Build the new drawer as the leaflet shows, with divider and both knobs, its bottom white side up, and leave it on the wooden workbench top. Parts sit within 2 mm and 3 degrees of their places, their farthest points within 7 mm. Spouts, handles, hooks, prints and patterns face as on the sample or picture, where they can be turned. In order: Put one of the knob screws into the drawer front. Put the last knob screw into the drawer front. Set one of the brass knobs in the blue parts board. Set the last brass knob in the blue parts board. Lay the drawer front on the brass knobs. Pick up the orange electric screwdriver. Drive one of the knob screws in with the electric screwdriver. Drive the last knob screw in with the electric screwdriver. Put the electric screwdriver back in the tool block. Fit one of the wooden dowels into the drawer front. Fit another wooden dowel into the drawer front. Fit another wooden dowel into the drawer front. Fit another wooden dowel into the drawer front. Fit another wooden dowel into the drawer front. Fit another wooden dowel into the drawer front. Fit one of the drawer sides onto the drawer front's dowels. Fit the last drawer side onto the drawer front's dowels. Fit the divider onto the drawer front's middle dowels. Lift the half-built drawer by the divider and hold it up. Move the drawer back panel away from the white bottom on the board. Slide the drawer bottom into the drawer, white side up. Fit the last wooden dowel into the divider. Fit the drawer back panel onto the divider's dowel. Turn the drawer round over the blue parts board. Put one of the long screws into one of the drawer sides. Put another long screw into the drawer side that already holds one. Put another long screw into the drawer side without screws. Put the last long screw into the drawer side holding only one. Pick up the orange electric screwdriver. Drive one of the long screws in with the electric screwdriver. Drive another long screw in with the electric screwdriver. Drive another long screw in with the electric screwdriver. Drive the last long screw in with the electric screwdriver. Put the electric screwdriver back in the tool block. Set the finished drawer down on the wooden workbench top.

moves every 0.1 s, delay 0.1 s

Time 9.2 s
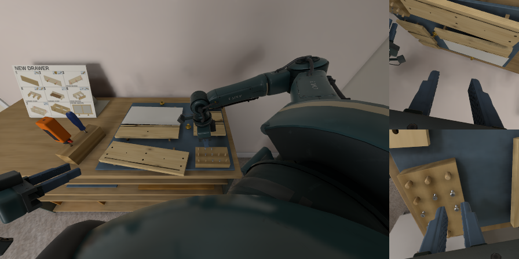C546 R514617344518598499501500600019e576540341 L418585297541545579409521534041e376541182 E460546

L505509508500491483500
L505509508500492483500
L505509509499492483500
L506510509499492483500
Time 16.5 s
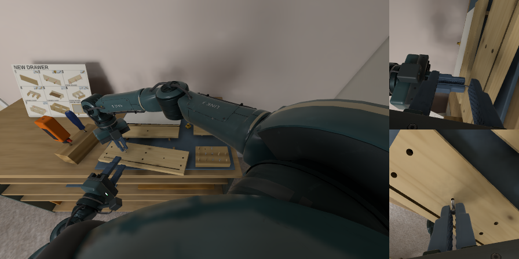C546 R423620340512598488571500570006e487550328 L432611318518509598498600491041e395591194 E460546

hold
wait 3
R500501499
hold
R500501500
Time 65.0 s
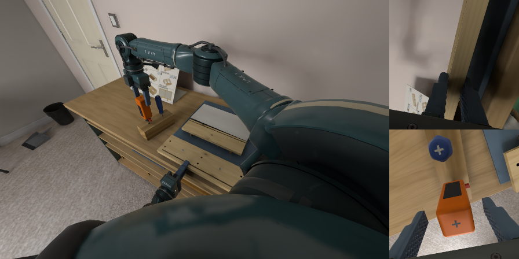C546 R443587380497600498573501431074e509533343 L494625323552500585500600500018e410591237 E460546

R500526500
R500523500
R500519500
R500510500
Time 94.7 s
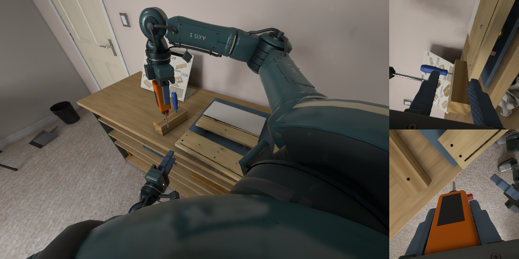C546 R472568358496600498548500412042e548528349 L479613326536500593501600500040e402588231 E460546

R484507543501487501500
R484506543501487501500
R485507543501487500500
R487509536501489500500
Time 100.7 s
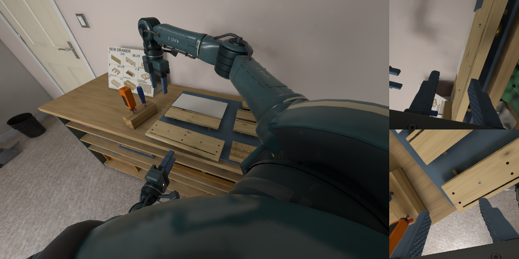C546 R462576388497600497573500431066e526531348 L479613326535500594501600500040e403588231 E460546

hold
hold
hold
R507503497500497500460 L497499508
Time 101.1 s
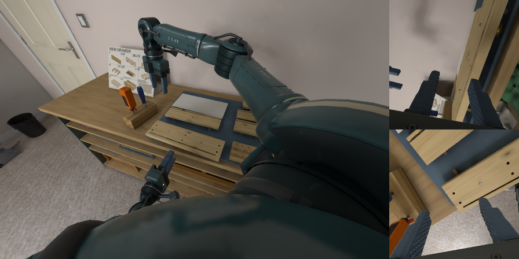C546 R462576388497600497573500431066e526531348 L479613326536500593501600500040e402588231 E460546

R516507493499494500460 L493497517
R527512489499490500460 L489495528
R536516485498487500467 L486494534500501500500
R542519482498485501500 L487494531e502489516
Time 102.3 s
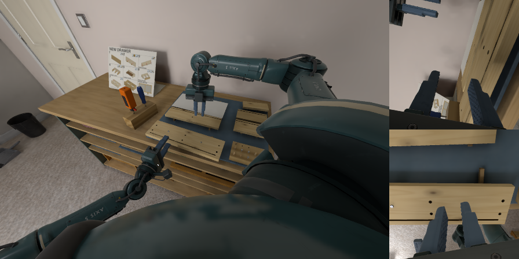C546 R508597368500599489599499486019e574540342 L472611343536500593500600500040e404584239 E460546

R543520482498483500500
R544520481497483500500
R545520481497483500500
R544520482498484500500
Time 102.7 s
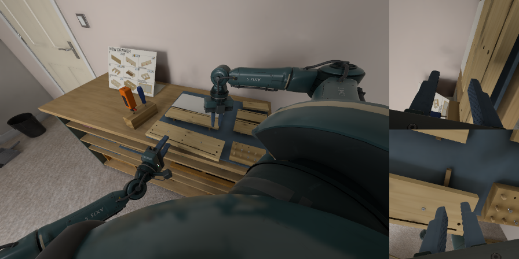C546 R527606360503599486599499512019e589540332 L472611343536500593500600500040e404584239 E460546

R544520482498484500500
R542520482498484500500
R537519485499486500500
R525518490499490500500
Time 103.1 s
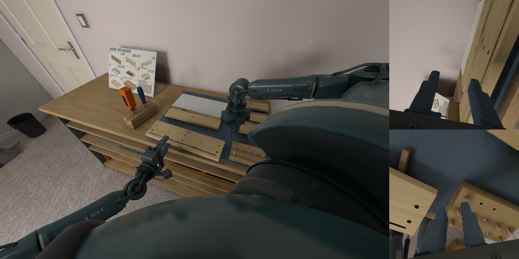C546 R546615352506599484594500535019e601537321 L472611343536500593500600500040e404584239 E460546

R512516495499495500500
R504510498
hold
R500500500
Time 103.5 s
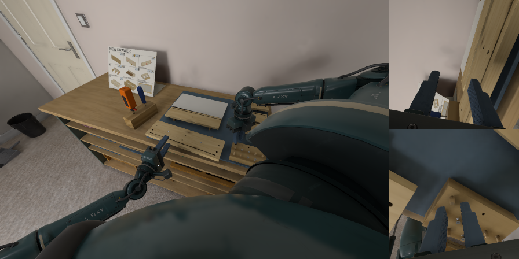C546 R551620349507598484591500541019e603536318 L472611343536500593500600500040e404584239 E460546

hold
hold
hold
R499500500
R499500501 L499500501
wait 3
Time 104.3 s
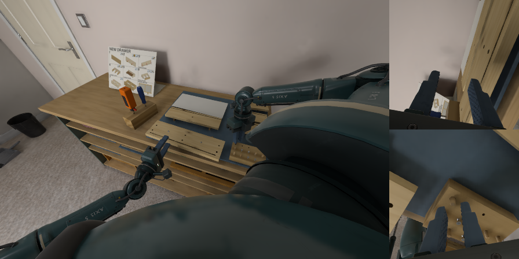C546 R551620350507598484591500541019e603536318 L472611343536500593500600500040e404584239 E460546

R500505499 L500508500
R500511498500499500500 L500518500
R500513499 L501526501499500501500
R500511500501500500481 L501529502
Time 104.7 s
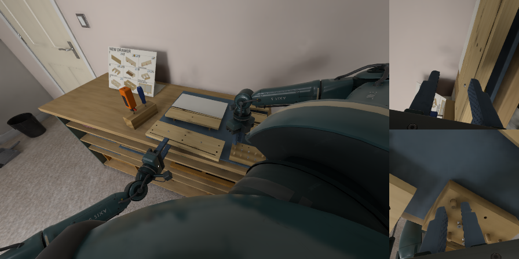C546 R551623349507598484591500542019e602536319 L472616343536500593500600500040e406585239 E460546

R500506500 L502526507
R500502500500500500500 L505520511
L507511516
L507504519
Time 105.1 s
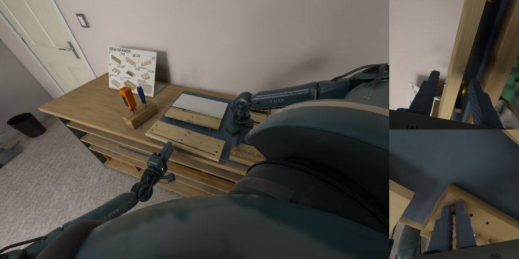C546 R551625349507599485591500542006e602537320 L474625347537501593500600500040e412589242 E460546

L507501520
L507501520
L507500518
L506500515
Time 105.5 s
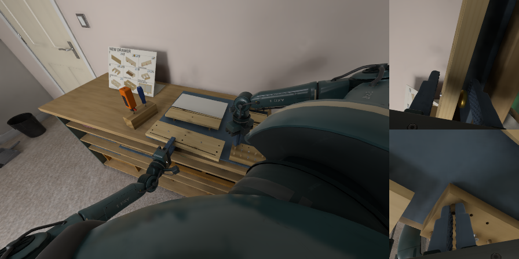C546 R551625349507599484591500542006e602537320 L477626355537500593500600500040e420588249 E460546

L503501509
hold
hold
L500499500500500500460
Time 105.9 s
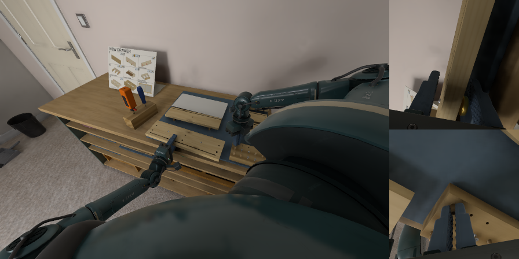C546 R551625349507599484591500542006e602537320 L478626358537501593499600500040e424587252 E460546

L500500500
hold
hold
hold
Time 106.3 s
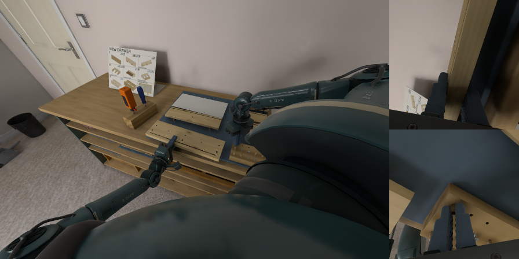C546 R551625350507599485591500542006e602537320 L478625359537500593500600500018e424587252 E460546

hold
hold
hold
hold
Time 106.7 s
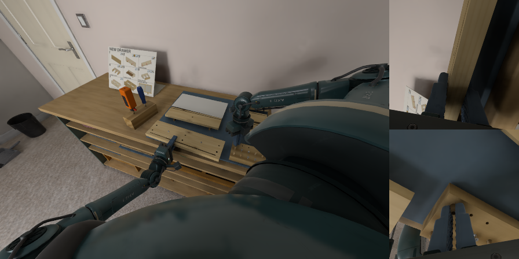C546 R551625350507599485591500542006e602537320 L478625359537500593500600500018e424587252 E460546

hold
hold
R500491500
R499482500e505500494
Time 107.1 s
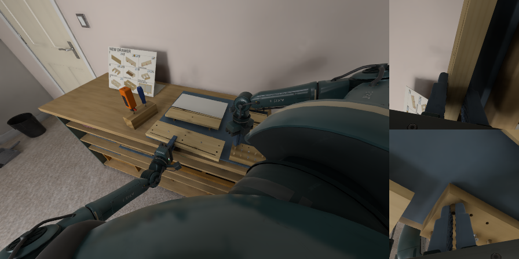C546 R551625349508598484591500542006e602537320 L478625359537500593500600500018e424587252 E460546

R492477502500502500500e502502497 Le499498502
R482479503500504500500
R466486506500507500500
R454494509499510500500
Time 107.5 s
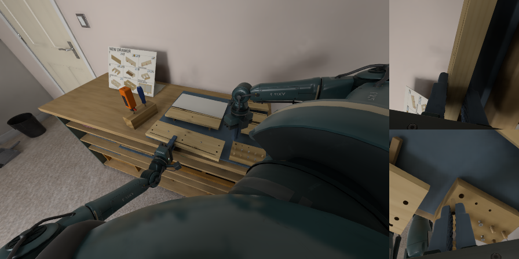C546 R545616350507599484593500538006e602537319 L478625359537500593500600500018e423586253 E460546

R447497511500511500500
R446498510500511500500
R446497510500511500500
R446497510500512500500
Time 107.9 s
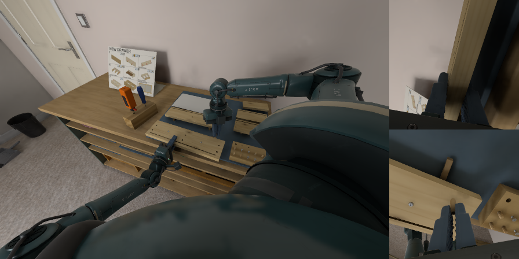C546 R523614355504598483597500522006e589542333 L478625359537500593500600500018e423586253 E460546

R446497510500512500500e458505524
R446497510500511501500e457503521
R446497511500511501500e455504518
R446498511500512500500e453505515
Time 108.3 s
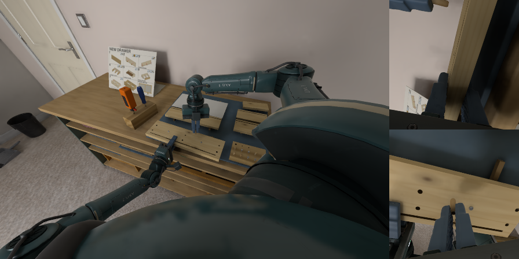C546 R499613360501598483600500505006e570544343 L478625359537500593500600500018e424586253 E460546

R446498510501512500500
R445497510501511501500
R446497511500511501500
R446497511500512500500
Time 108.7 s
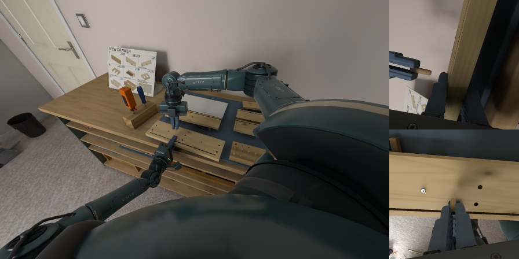C546 R475612364498598483599500488006e549546349 L478625359537500593500600500018e423586253 E460546

R445498511500512500500
R448498510501511500500
R455501509501509500500
R465504507501507501500
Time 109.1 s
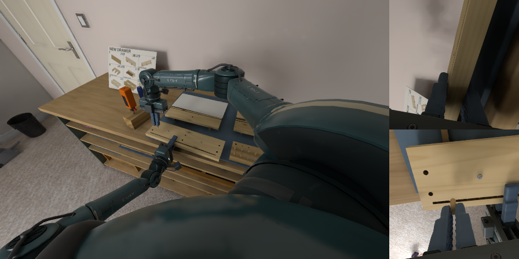C546 R452611369495599483596499471006e526548348 L478625358537500593500600500018e423586253 E460546

R480511505500505501500
R493515503
R499511501
hold
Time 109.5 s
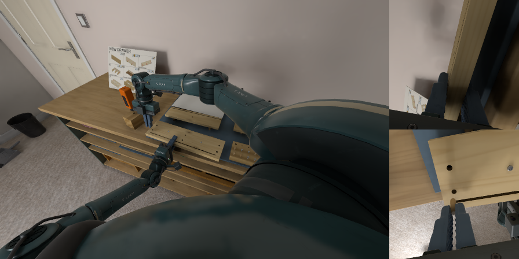C546 R445615370494598484594500465006e514550344 L478625358537500593500600500018e423586253 E460546

hold
hold
hold
hold
hold
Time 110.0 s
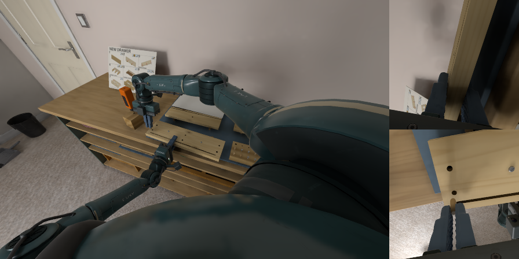C546 R445616370494598484594500465006e514550344 L478625359537500593500600500018e423586253 E460546

hold
hold
R503502503
R505504505
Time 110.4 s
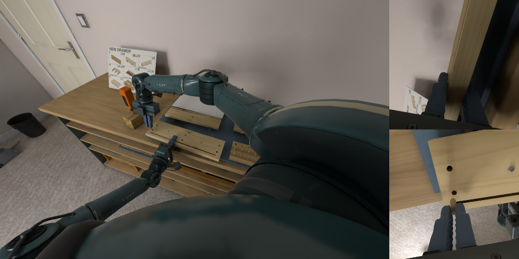C546 R445616370494598484594500465006e514550344 L478625358537500593500600500018e423586253 E460546

R504506503
R501506501
R500506499
R499506499
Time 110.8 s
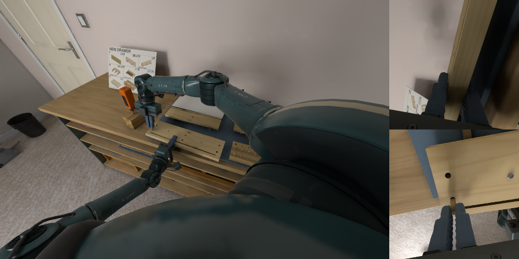C546 R447618371494598484594500465006e515551344 L478625358537500593500600500018e423586253 E460546

R499507499
R500507500
R500506500
hold
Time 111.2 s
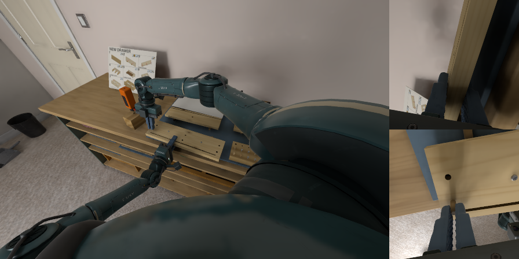C546 R446620371494599484594500465006e514552344 L478625359537500593500600500018e423586253 E460546

hold
hold
R501501501500500500510
R501501501500500500508
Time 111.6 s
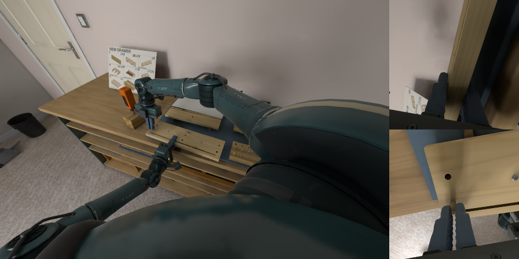C546 R446620371494598484594500465006e514552344 L478625359537500593500600500018e423586253 E460546

hold
hold
R500499501501500499500
R500497501505500498500
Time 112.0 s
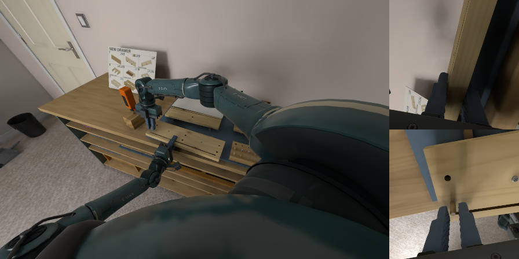C546 R446620371494598484594500465014e514552344 L478625358537500593500600500018e423586253 E460546

R500494501508500497500
R501492502510500496500
R501492502510500496500
R500495502507500498500
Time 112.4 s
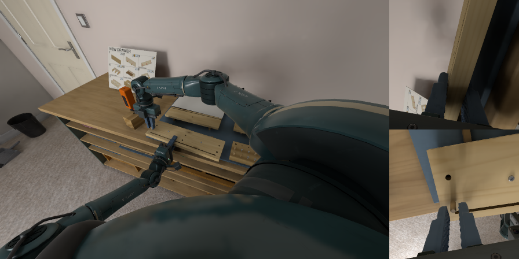C546 R447618372498600494594500465014e515550345 L478625358537500593500600500018e423586253 E460546

hold
hold
R500500500500500500486
hold
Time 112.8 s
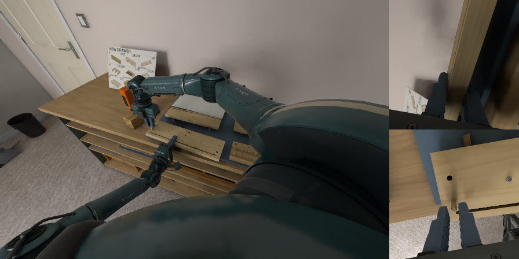C546 R447617372500600500594500465014e515548345 L478625358537500593500600500018e423586253 E460546

hold
hold
hold
R500503500
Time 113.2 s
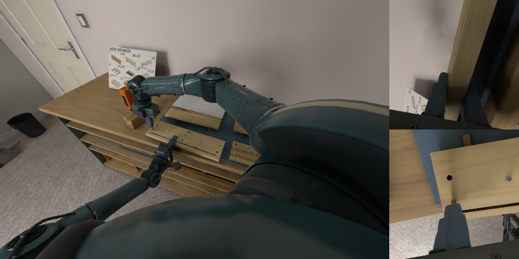C546 R447617372500600501594500465000e516548345 L478625358537500593500600500018e423586253 E460546

R500507500
R501509500
R502511500499500499500
R503513499
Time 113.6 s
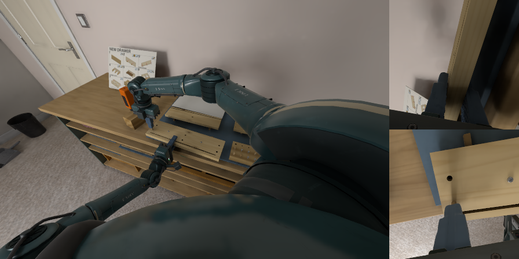C546 R446618372500600501594501465000e515549345 L478625359537500593500600500018e423586253 E460546

R503515499
R504517499
R504518499499500498500
R505521499
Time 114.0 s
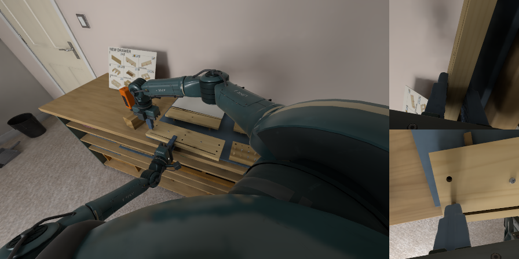C546 R446619372499600500594501465000e515550345 L478625359537499593502600500018e423586253 E460546

R506523498
R507523498
hold
hold
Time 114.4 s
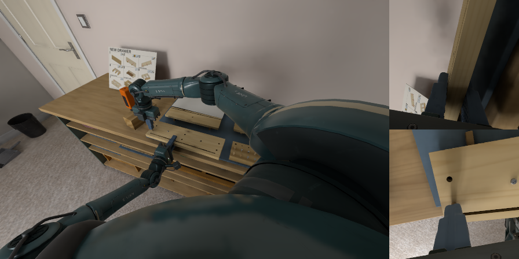C546 R446620373499600501594501465000e515550345 L478625359537498593505600501018e424586254 E460546

hold
hold
R506513500
R505503500
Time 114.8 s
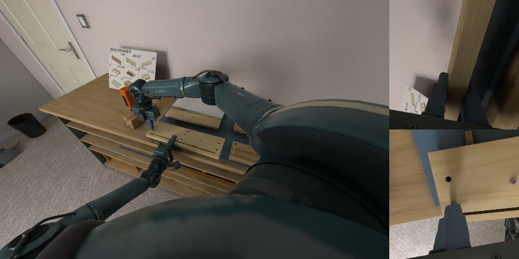C546 R446620372499600501594501465000e515550345 L478625359536498593505600501018e424586254 E460546

R505492500499500499500
R508483499500500500520
R521483495500500501500
R537492490498500501500
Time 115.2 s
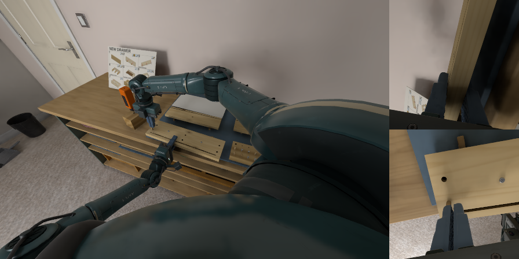C546 R449615371500600500594500465006e518548346 L478625358537500593499600500018e423586253 E460546

R548499488497500501500
R551501486497500501500e556495505
R552502485497500501500e554495501
R552502485e552496497
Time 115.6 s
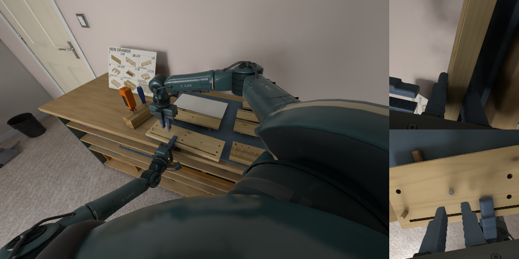C546 R470614365498600497594501465020e539546349 L478626358537500593499600500018e423586253 E460546

R552503486497500500500e551497493
R551502486497500500500
R551502486497500501500
R551502486497500501500
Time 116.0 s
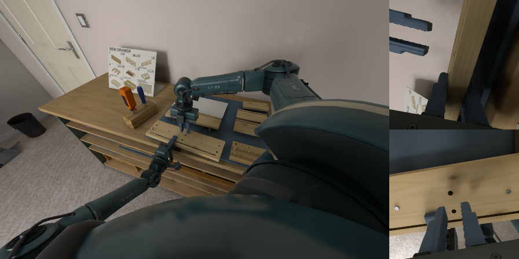C546 R492615359497600493594500465020e562544346 L478625358537500593499600500018e423586253 E460546

R551502486497500500500
R551502486497500500500
R551502486497500501500
R551502486497500501500
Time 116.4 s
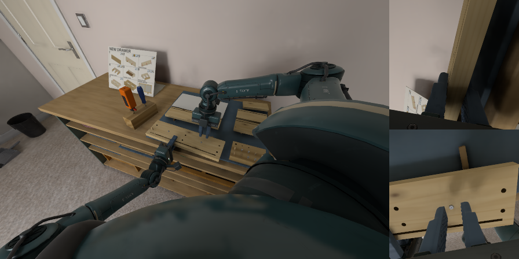C546 R514615353496599490594500465020e583542337 L478625358537500593499600500018e423586253 E460546

R551502486497500500500
R551502486497499500500
R549502487
R544503488498500501500
